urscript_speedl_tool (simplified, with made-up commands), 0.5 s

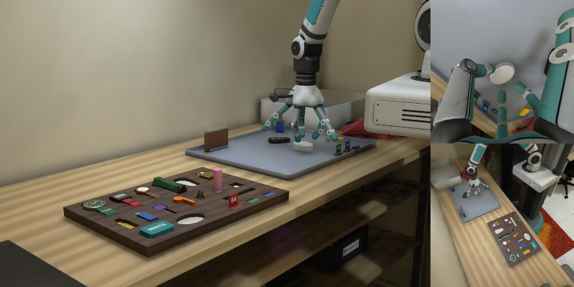R 256 349 1498, 0 100 0, 60 0 80, 52, tips 0 -34 146, 113 -37 129, 20 28 147, -20 27 147, -113 -37 129. Base. Camera 1179, 0 24 97, 100 1 0

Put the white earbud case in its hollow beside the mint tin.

speedl(in_tool([0.002, 0.000, 0.022, 0.00, 0.00, -0.03]), a=5)
rq_move(171)
set_thumb([0.000, 0.000, 0.000])
set_index([0.000, 0.000, 0.000])
set_middle([0.000, 0.000, 0.000])
set_ring([0.000, 0.000, 0.000])
set_little([0.000, 0.000, 0.000])
set_base([0.000, 0.000, 0.000])
